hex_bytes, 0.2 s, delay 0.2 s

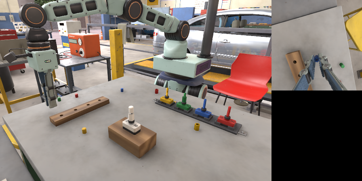R -307 273 545, -1 100 -1, -73 0 68, 13. Base. Camera 1201, 0 39 92, 100 1 0

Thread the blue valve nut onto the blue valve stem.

72E5FD72481A7FE482FF3800800800
